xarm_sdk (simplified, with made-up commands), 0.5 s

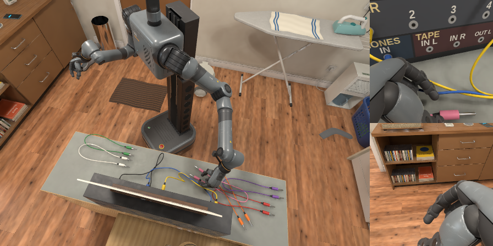R 483 -254 169, 46 30 -83, 32 -93 -16, 11, tips 17 27 124, 25 65 125, 6 44 75, -13 40 67. L 174 655 41, 29 -48 -83, -71 -69 15, 12, tips 17 -27 123, 25 -66 124, 6 -44 75, -13 -40 67. Base. Camera 456 823 1076, -32 -41 -85, -83 56 5
right.set_servo_cartesian([483.5, -254.2, 168.9, -169.4, -32.1, 13.5])
right.set_gripper_position(101)
right.move_thumb(17.1, 26.8, 123.7)
right.move_index(25.2, 65.4, 124.8)
right.move_middle(5.6, 43.9, 74.6)
right.move_ring(-13.1, 40.2, 66.7)
left.set_servo_cartesian([174.4, 655.4, 40.8, 170.0, -32.4, -40.5])
left.set_gripper_position(105)
left.move_thumb(16.8, -26.6, 123.2)
left.move_index(25.3, -66.3, 124.4)
left.move_middle(5.6, -43.7, 74.9)
left.move_ring(-13.1, -39.9, 66.9)
base.move(0.0, 0.0, 0.0)

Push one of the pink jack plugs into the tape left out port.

right.set_servo_cartesian([483.5, -254.1, 168.9, -169.4, -32.1, 13.5])
right.set_gripper_position(98)
right.move_thumb(17.0, 26.5, 123.8)
right.move_index(25.4, 65.3, 124.8)
right.move_middle(5.6, 43.8, 74.1)
right.move_ring(-13.2, 40.0, 66.6)
left.set_servo_cartesian([179.7, 641.4, 13.2, 169.9, -32.4, -41.0])
left.set_gripper_position(73)
left.move_thumb(17.4, -30.7, 123.2)
left.move_index(25.1, -63.1, 123.9)
left.move_middle(5.6, -43.5, 74.7)
left.move_ring(-13.3, -39.9, 67.0)
